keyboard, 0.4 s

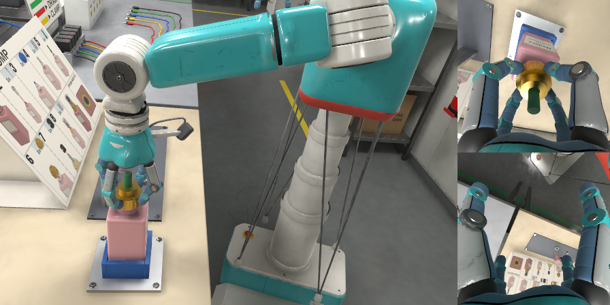R 123 232 1108, 0 100 0, -24 0 -97, 126, tips 0 -73 123, 72 0 123, 0 72 123, -72 0 123. L -106 420 478, 0 100 0, 93 0 -38, 38, tips 0 26 123, 26 0 123, 0 -25 123, -26 0 123. Base. Camera 591, 8 56 83, 99 -14 0

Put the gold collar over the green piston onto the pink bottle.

L> f3 e34 x15
